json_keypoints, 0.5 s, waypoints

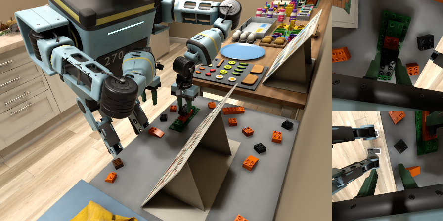R 200 22 111, 0 1 -100, 99 17 1, 48. L 320 121 57, -1 -1 -100, -99 -17 1, 31. Base. Camera 847 -529 652, -57 58 -58, 74 66 -8
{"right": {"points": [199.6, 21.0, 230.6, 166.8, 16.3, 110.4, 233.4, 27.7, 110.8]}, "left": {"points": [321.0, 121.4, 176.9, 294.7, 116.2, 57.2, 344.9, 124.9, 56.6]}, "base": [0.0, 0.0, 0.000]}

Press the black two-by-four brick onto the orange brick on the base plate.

{"right": {"points": [199.8, 21.6, 230.6, 167.1, 16.9, 110.4, 233.7, 28.3, 110.8]}, "left": {"points": [320.3, 120.8, 170.5, 308.8, 117.9, 50.7, 329.2, 121.5, 50.4]}, "base": [0.0, 0.1, 0.000]}
